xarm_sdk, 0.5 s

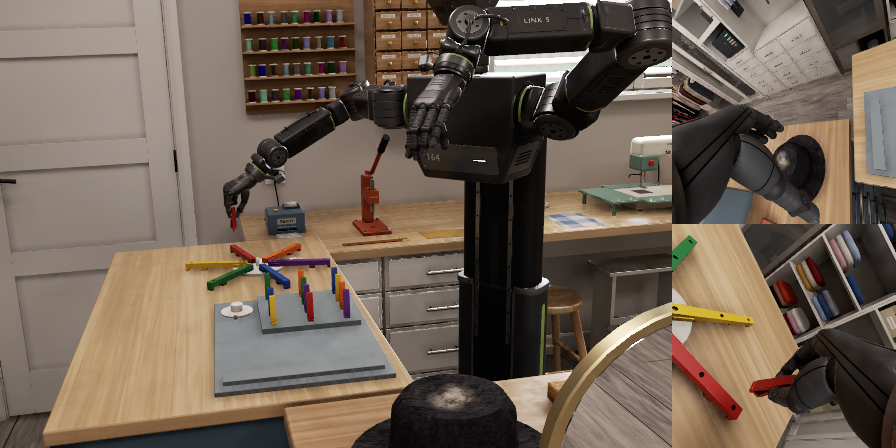R 216 -655 117, 5 -26 -97, 95 -30 13, 1, tips 13 30 104, 13 49 105, 6 38 53, -9 36 48, -18 35 43. L 538 183 395, 0 0 -100, -100 0 0, 81, tips 13 10 103, 18 -89 104, 3 -90 105, -11 -90 102, -24 -88 86. Base. Camera 1495 783 557, -74 -62 -24, -63 77 -4
right.set_servo_cartesian([215.6, -654.9, 117.5, 172.5, 13.2, 70.8])
right.set_gripper_position(13)
right.move_thumb(12.7, 29.8, 104.3)
right.move_index(13.2, 49.3, 105.3)
right.move_middle(5.7, 37.9, 52.5)
right.move_ring(-8.9, 36.0, 47.5)
right.move_little(-18.4, 35.1, 42.8)
left.set_servo_cartesian([538.4, 183.1, 394.9, 179.9, 0.0, -90.0])
left.set_gripper_position(850)
left.move_thumb(12.6, 10.4, 103.3)
left.move_index(17.7, -89.0, 104.3)
left.move_middle(3.3, -89.5, 105.2)
left.move_ring(-10.5, -90.1, 102.1)
left.move_little(-23.7, -87.9, 85.7)
base.move(0.0, 0.0, 0.0)

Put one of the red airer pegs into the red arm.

right.set_servo_cartesian([206.7, -668.9, 85.3, 172.5, 13.7, 65.3])
right.set_gripper_position(0)
right.move_thumb(13.7, 37.8, 101.3)
right.move_index(14.2, 41.3, 102.3)
right.move_middle(5.6, 37.9, 53.2)
right.move_ring(-9.1, 36.2, 47.4)
right.move_little(-18.1, 35.1, 42.6)
left.set_servo_cartesian([537.9, 182.6, 395.3, 179.9, 0.0, -90.0])
base.move(0.1, 0.0, 0.0)
